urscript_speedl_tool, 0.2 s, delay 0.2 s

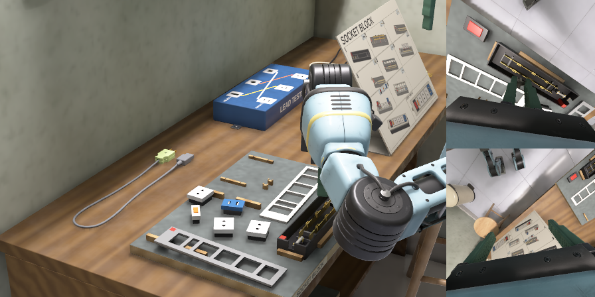R 474 408 1512, 0 100 0, -85 0 -52, 110. L 187 651 1219, 0 100 1, -19 1 -98, 16. Base. Camera 733, 0 42 91, 100 0 0

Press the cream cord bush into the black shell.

speedl(in_tool([0.000, 0.000, 0.000, 0.00, 0.00, 0.00]), a=5) # right
rq_move(0) # right
speedl(in_tool([-0.039, 0.226, 0.000, -0.01, 0.03, 0.49]), a=5) # left
rq_move(239) # left
set_base([0.000, 0.000, 0.00])
